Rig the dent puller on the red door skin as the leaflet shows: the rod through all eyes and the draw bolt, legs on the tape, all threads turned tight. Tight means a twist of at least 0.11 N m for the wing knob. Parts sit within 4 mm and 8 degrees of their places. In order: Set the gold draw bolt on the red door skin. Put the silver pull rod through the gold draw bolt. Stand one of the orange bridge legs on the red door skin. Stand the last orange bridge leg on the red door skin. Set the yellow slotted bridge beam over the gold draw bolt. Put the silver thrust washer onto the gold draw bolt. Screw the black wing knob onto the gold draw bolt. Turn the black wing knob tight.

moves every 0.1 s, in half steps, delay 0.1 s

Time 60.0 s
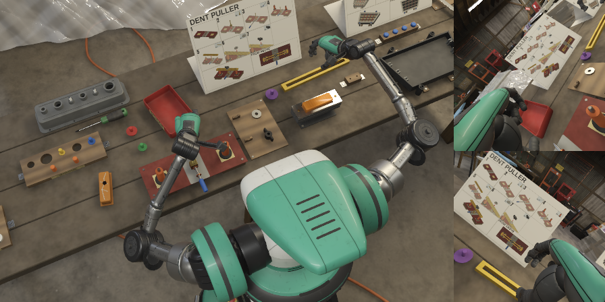C563 R579841519484598506450487585045t515517625i524577625m506577625r490541566l478539560e634811420 L474832440493598521499521402030t515485610i516423608m506456574r490460566l479461560e437842352

R520590564490512496500 L592498576492482494500t501495497i501504499m500500499r500500499l500500499
R514600538494508498500 L590502576492482494500t501501498i500498500m500500501r500500501l500500501
R510600520 L590506576492480494500r500500501e560454584
R506584508 L590514574492480494500e544434576
R502558502502502498500 L588520574492482494500e542424570
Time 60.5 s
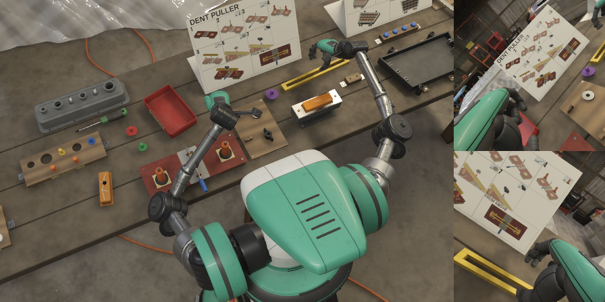C563 R582864528485599500454493589045t515517625i524577625m506577625r490541566l478539560e622819426 L497833459494599512516512402030t516484607i516422607m506456574r490460566l478461560e453832375

R500530500 L584532574492482494500e562444560
L582540572492484494500e576456552
L578558566492484494500e570458540
L570572558494486494500e560454534
L554588548496488494500e548462522
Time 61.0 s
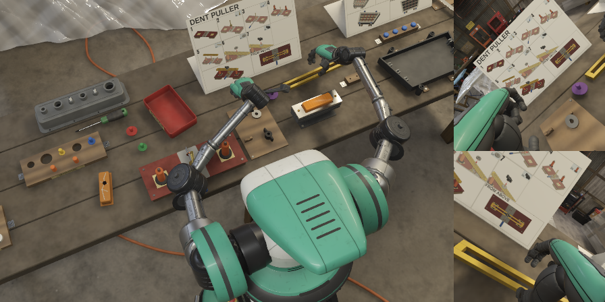C563 R582868528485599501455492589045t515517625i524577625m506577625r490541566l478539560e622820426 L517845475496600503530504405030t516484607i516422608m506456574r490460566l478461560e469819388

L540600536498492496500e540476514
L522608522498494496500e526488506
L512606510e514496502
L502586504e504500500
L500562500e502508498
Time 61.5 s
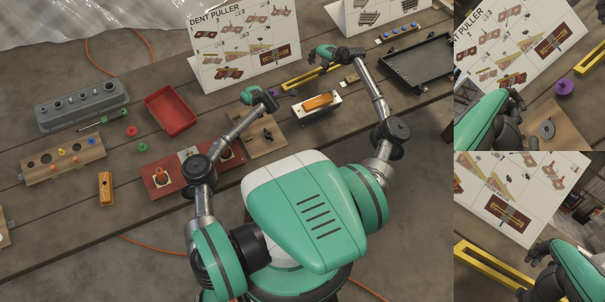C563 R582868528485599501455492589045t515517625i524577625m506577625r490541566l478539560e622820426 L522871481498600501534502406030t516484607i516422608m506456574r490460566l478461560e477815391

L500534498e500508498
hold
hold
hold
R502518498 L504514498502502498500
R504536498 L508528496
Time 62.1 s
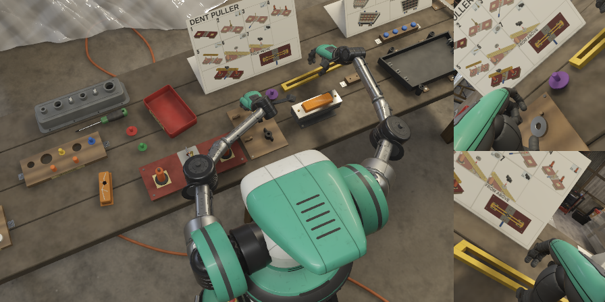C563 R582868528485599501455492589045t515517625i524577625m506577625r490541566l478539560e622820426 L523873481499600501534502406030t516484607i516422608m506456574r490460566l478461560e477816390

R502546498 L506536496502502498500
R502536500 L504530498
R500522498 L500520500
hold
hold
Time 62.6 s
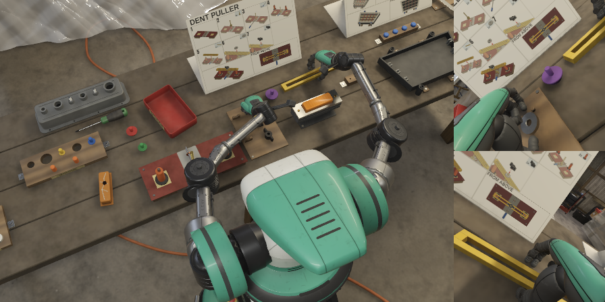C563 R583876528485599501455492589045t515518624i524577625m506577625r490541566l478539560e621823425 L524880480500600503533503406030t516484607i516422608m506456574r490460566l478461560e478819390

hold
Rt500503500i500497500m500497500 Lt500498499i500503500
Rt500506500i500495500m500495500 Lt501495499i501505500
hold
Ri500495500m500495500 Lt501495500i501505500
Rt500505500i500495500m500495500 Li500505500
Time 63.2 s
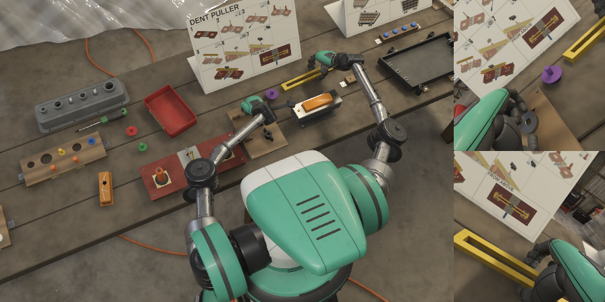C563 R583876528486599501455493589036t515521625i524572625m506572625r490541566l478539560e621823425 L524880480500600503533502406024t516480606i517427608m506456574r490460566l478461560e478819390

Rm500495500 Li500505500
Rt500505500i500498500m500495500 Lt500498500i500505500
Rt500505500i500501500m500501500 Lt499501500i500502499
Rt500505499i500498500m500498499 Lt500496499i501505498m500500497r500500498l501500498
Rt501513497i499494499m500494498r500500497l501500498 Lt500491498i501508496r500500497
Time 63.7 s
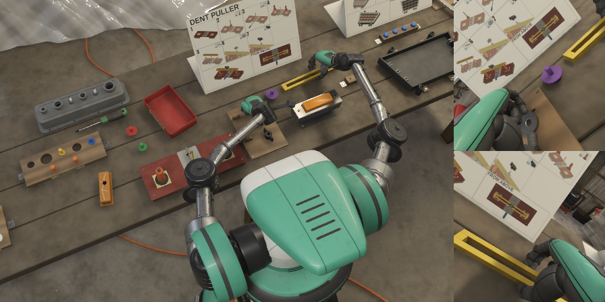C563 R583876528486599501455493589031t515524625i524569625m506569626r490541566l478539560e621823425 L524880480500600503533503406020t517479606i517431608m506456574r490460566l478461560e478819390

R498504502t501519494i499490497m500490496 Lt501490498i502509496m500500497l501500497
Rt502520494i499490497m500490496l501500497 Lt501489497i502511496m500500497r500500497
R498500502t502521494i499490497m500489496r500500497l501500497 L500500500m500500497r500500497l501500497
R498488502m500490497 L500492500i502512496m500500497
R498468502r500500497l500500498 L500484502m500500497r500500497l500500498
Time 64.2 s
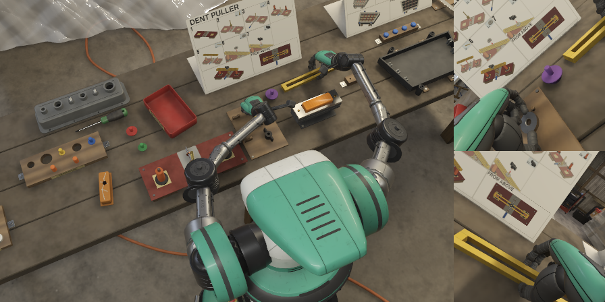C563 R583876528486599501455493589027t515525624i524567625m506567625r490541562l479539556e621823425 L524880480500600503533502406018t517477606i517431608m506456569r490460562l479461556e477819389

R500438500502500502500r500500497l500500498 L500472502m500500497l500500498
R502412498e520464500 L500460498
R502390498r500501497l500501498 L500434496m500500497r500499497l500499498
R498382496 L500412498
R484384486 L498394498e484450510
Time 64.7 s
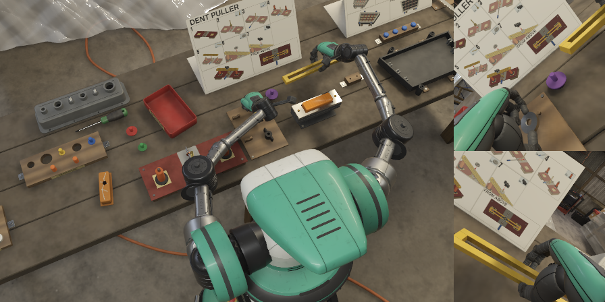C563 R583858528485599502455492589027t515526624i524567625m507567625r490541559l479540553e624815426 L524870480500600503533503406018t517477607i518431608m506456565r490460558l479460553e475814390

R470394474i499491498r500501498l500501498 L496386496m500499498r500499499l500499499e480428510
R450412456 L480388486500502500500e460428502
R432430440 L460398472498504500500e444456492
R420448428498502500500 L434418456498504500500r499499499l500499499
R416460424 L416436448498506500500
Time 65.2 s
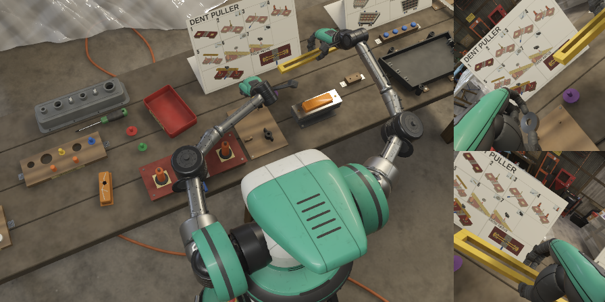C563 R572836518485599502455491589027t515526624i524567625m507567625r490542556l478541551e630810423 L519844477500600503532503405018t517477607i518431608m506455563r490459557l478459551e464802390

R414470424500502498500 L406454442500508500500
R412476424 L402466438498508500500
R412482422 L402476436498508500500e400498438
R412484422498500502500e490498508 L400482436498508500500e406498430
R414488422 L400484436498508500500e412498424
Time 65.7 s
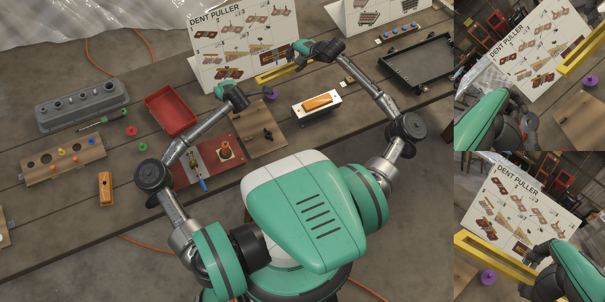C563 R550830499485599502456492589027t515526624i524567625m507567625r490542556l478541551e630810423 L496834462500600503526503403018t517477607i518431608m506455563r490458556l478458551e438801376

R414488422500502500500 L398488434498508500500
R412494422 L398492434498508500500
R410494422 L398494436498508498500
R412496422 L398496436498508498500
R412496422498502500500 L398500434498508500500e450498396
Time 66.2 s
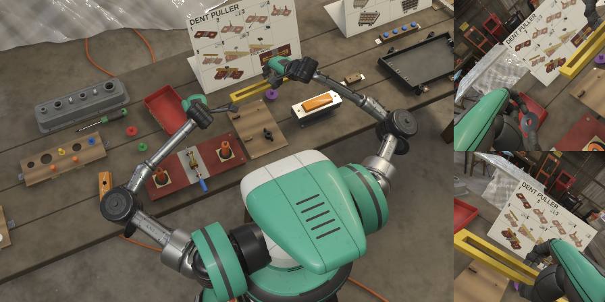C563 R529828480485599502457491590027t515526624i524567625m507567625r490542556l478541551e621812429 L471831446501600503519503402018t517477607i518431608m506455563r490458556l478458551e421802353

R412498422 L400500434498506500500
R412498422 L400498436498506500500
R414500422e424504526 L400500436498508500500
R414500424e418500522 L400500436500508500500
R412502422500500500500e412502518 L400502436500508500500
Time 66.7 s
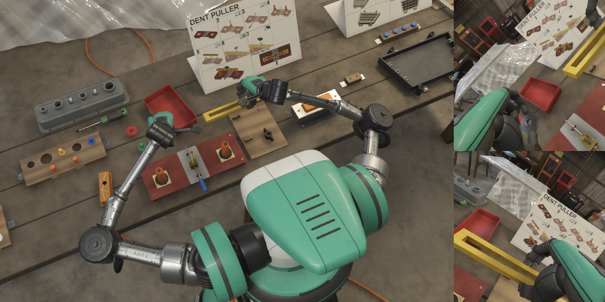C563 R507828460485599502458492590027t515526624i524567625m507567625r490542556l478541551e603814435 L446831430500600502513502401018t517477607i518431608m506455563r490458556l478458551e413801326

R412500422500502500500e404502514 L400500436500508500500
R412504422e402502508 L400504436498508500500
R412504422e400500502 L400504436498508498500
R412506422e400498494 L400504436500508498500
R414510424500502500500e400500488 L402508436500506500500
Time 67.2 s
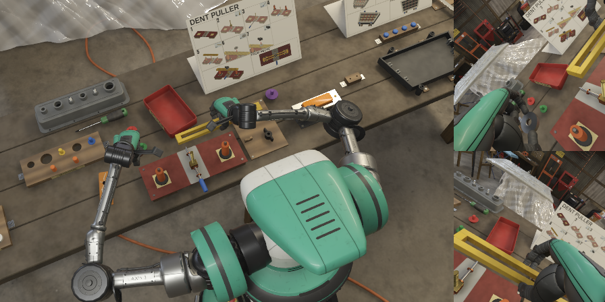C563 R482830439485599502459492591027t515526624i524567625m507568625r490542556l478541551e578814436 L418832413501600502505502400018t517477607i518431608m506455563r490458556l478458551e414798304

R418516426e408496482 L402508436500506500500
R426524432e422482484 L402512436498508500500
R450530454e452484488 L406516440500508500500
R474534476e480500494 L416526446500506500500
R494522494500500502500 L442530464500504500500
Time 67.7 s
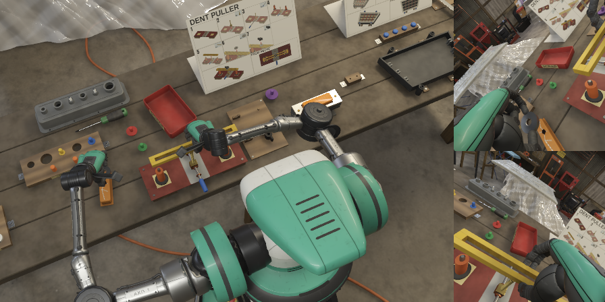C563 R467836425486599502460492591027t515526624i524567625m507568625r490542556l478541551e562812433 L396836398502600502500502400018t517477607i518431608m506455563r490458556l478458551e418795293

L470534480
L492524494
L498510498500500502500
L500500498
hold
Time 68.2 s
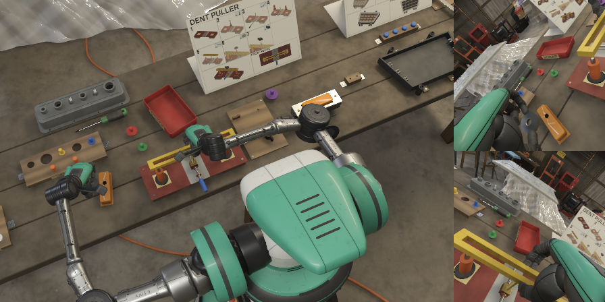C563 R467838425485599502460492591027t515526624i524567625m507567625r490542556l478541551e562813433 L390841395501600502498502400018t517477607i518431608m506455563r490458556l478458551e418796292

hold
hold
L502498500
L502496500
hold
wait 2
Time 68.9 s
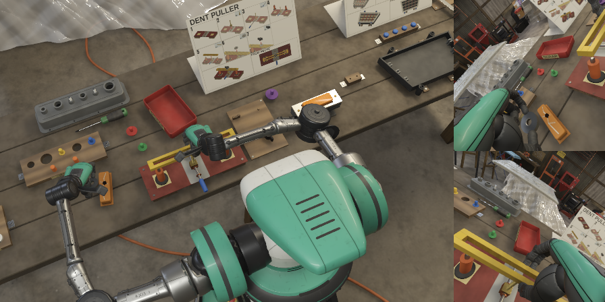C563 R467838425485599502460492591027t515526624i524567625m507567625r490542556l478541551e562813433 L390841395501600502498502400018t517477607i518431608m506455563r490458556l478458551e418795292

R498500498498502498500
R494504496498502496500
R494506496
R498508498498500498500
R502510500
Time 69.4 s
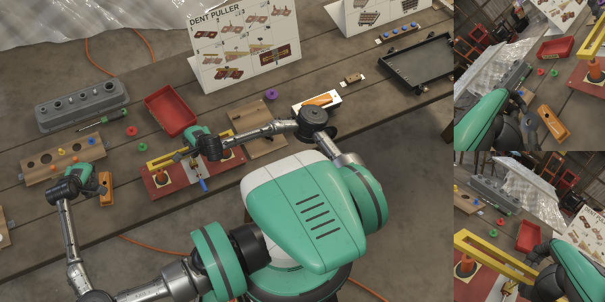C563 R466840424487599501460494592027t515526624i524567625m507567625r490542556l478541551e560814432 L390841395501600502498502400018t517477607i518431608m506455563r490458556l478458551e418796292

R502510500t503520494m499489496r500501499
hold
hold
hold
R500510498502498498500
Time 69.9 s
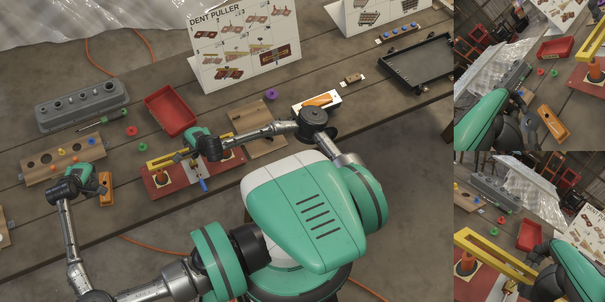C563 R466841424487599500460495592027t517525624i524568625m506567625r490543556l478541551e561814432 L390841395501600502498502400018t517477607i518431608m506455563r490458556l478458551e418796292

R502524496502496496500
R502530496502496496500
R502524498
R500522500
R500520500
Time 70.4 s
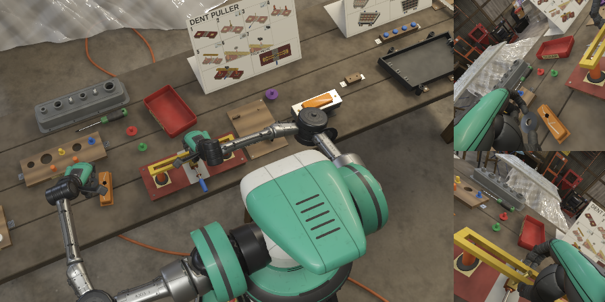C563 R466848424489599501458494591027t517526624i524568625m506567625r490543556l478541551e561817431 L390841395501600502498502400018t517477607i518431608m506455563r490458556l478458551e418796292

R502512500
hold
Rt500521494m500490497
L500500502
Lt499490496r500499500
R502500500
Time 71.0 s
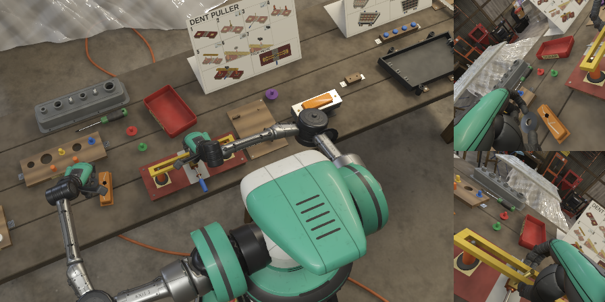C563 R466848424489599502458494591027t517526624i524568625m507567625r490543556l478541551e561817431 L390841395501600502498502400018t517477607i518431608m506455563r490458556l478458551e418796292

R500490500
R500484500498498500500
R500484502498496502500
R502488502498496504500
R502490502498496504500
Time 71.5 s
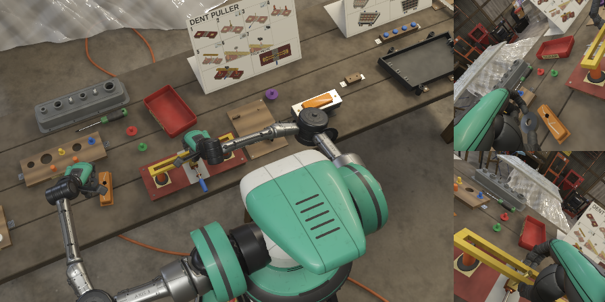C563 R466846424488599500457495590027t516526624i524568625m507567626r490543556l478541551e562817432 L390841395501600502498502400018t517477607i518431608m506455563r490457556l478458551e418796292

R502492502498498504500
R500494502
Re502492502
hold
hold
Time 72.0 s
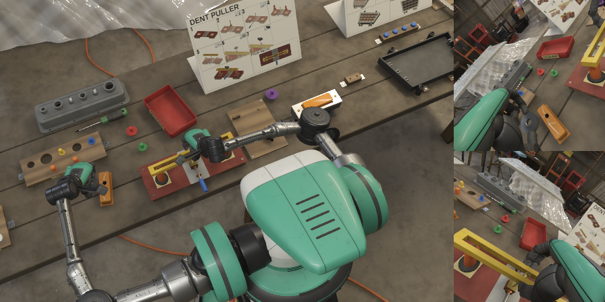C563 R466845425486599499456495590027t516526624i524568625m507567626r490543556l478541551e563816432 L390841395501600502498502400018t517477607i518431608m506455563r490457556l478458551e418795292

hold
R502498498500502498500
R502498498500504498500
hold
R500498500502504500500
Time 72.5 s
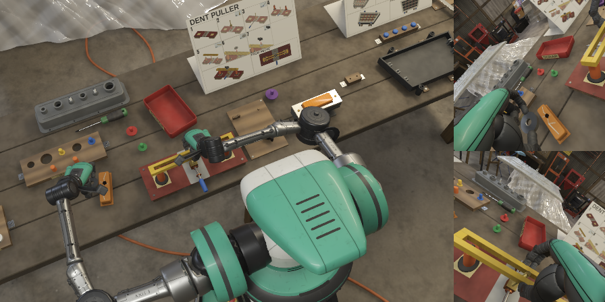C563 R466845424487599499458495590027t516526624i524568625m507567626r490543556l478541551e562816432 L390841395501600502498502400018t517477607i518431608m506455563r490457556l478458551e418795292

R502498498502504500500
R502498498
hold
R500498500
hold
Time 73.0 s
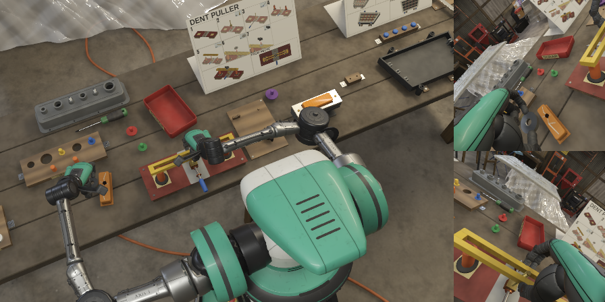C563 R466846424487599500459494591027t516526624i524568625m507568626r490543556l478541551e562816432 L390841395501600502498502400018t517477607i518431608m506455563r490457556l478458551e418795292

hold
R500502498
R500506498502500500500
R500512500
R500514500
R502514500
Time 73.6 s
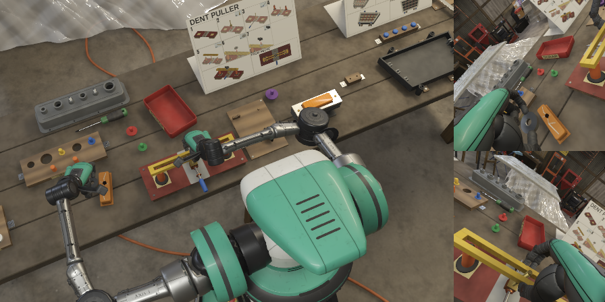C563 R466848424488599501459494591027t515526624i524568625m507568626r490543556l478541551e562817431 L390841395501600502498502400018t517477607i518431608m506455563r490457556l478458551e418795292

R502512500
R500508500
hold
R500498498
hold
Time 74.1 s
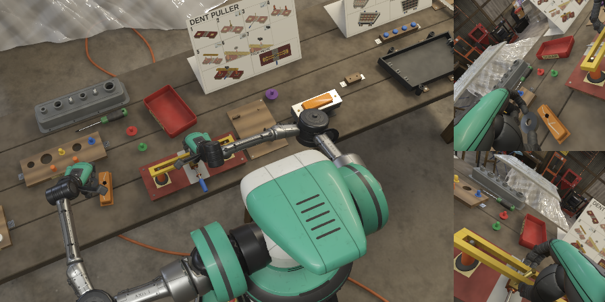C563 R466850425487599501459494591027t515526624i524568625m507568626r490543556l478541551e562818431 L390841395501600502498502400018t517477607i518431608m506455563r490457556l478458551e418795292

Rt501520494m499489495
R500500500t501510498i499495499m499494498
Rt500501500i500500501m500500501
Rt500499500i500501500m500501500
Rt500499500i500502500m501502500
Rt500498499i500502499m500502499
Rt500498500i500503500m500503500
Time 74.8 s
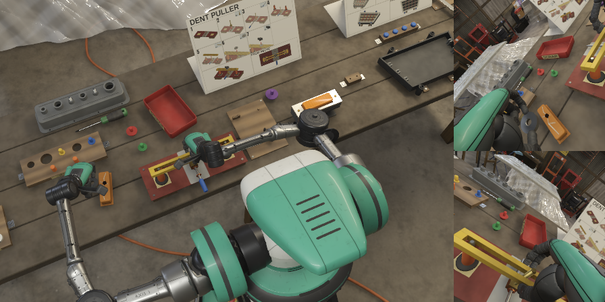C563 R466850425487599501459494591032t515523624i524570625m507570626r490543556l478541551e562818431 L390841395501600502498502400018t517477607i518431608m506455563r490457556l478458551e418795292

Rt500493500i500507500m500508500r500499504l500500502
Rt500494500m500507500l500499503
Rr500498507l501498506
Rm500501500
Rr500500504l500500503
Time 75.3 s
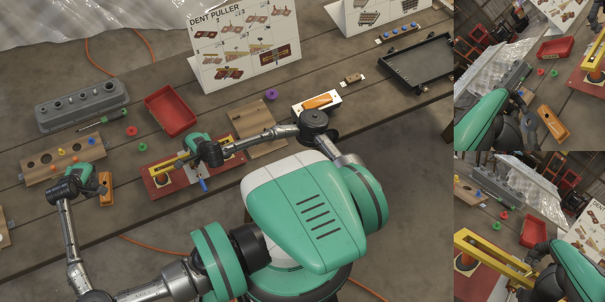C563 R466850425487599501459494591045t515517624i524577625m507577626r490541563l479539557e562818431 L390841395501600502498502400018t517477607i518431608m506455563r490457556l478458551e418795292

Rr500500502l500500502
R502492500r500500502l500500502
R502478500
R500460500r500500502
R500448498
